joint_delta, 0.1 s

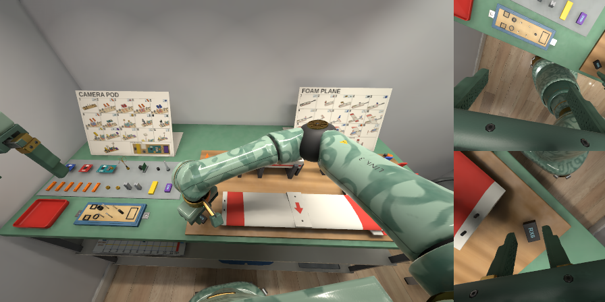R joints 85 6 -102 103 104 -96 -96, 349 39 68, -1 0 -100, -71 71 0, 36. L joints 138 74 -109 122 154 -126 93, 365 342 330, 0 0 -100, 0 -100 0, 110. Torso joints 328. Base. Head -8 46. Camera 150 -11 564, 69 -10 -72, -14 -99 0

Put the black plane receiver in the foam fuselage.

R494500498497493503497500 B500500500
